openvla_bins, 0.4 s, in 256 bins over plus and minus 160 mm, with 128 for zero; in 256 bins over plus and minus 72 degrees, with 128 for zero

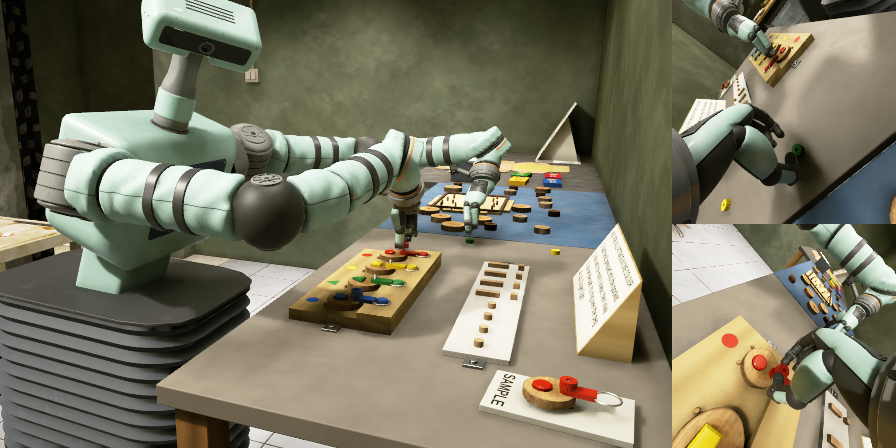R 124 44 1039, -1 97 23, 38 -21 90, 6, tips 15 25 91, 15 51 92, 5 37 58. L 288 20 1214, -1 97 23, 38 -21 90, 15, tips 14 -20 90, 14 -59 92, 5 -36 62. Base. Camera 1118, 1 -97 -23

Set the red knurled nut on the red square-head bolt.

128 131 129 128 128 128 9 128 128 128 128 128 128 128 128 128 128 128 128 128 128 128 47 128 128 128 128 128 128 128 128 128 128 128 128
